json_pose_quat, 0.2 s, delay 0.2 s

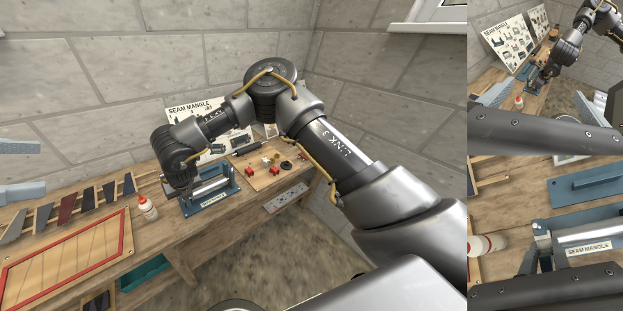R 514 45 905, 37 10 -92, 26 -97 0, 25. L 375 212 1217, 42 -75 -51, -88 -47 -3, 110. Base. Head -17 40. Camera 131 -25 1376, 73 -22 -65, -29 -96 0
{"right": {"position": [0.514, 0.045, 0.905], "rotation": [0.026, -0.972, -0.129, -0.194], "gripper": 0.025}, "left": {"position": [0.375, 0.212, 1.217], "rotation": [0.243, 0.740, -0.455, 0.432], "gripper": 0.110}, "base": [0.000, 0.000, 0.000], "head": [-0.297, 0.702]}

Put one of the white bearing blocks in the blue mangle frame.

{"right": {"position": [0.514, 0.046, 0.894], "rotation": [0.026, -0.972, -0.129, -0.195], "gripper": 0.001}, "head": [-0.299, 0.705]}
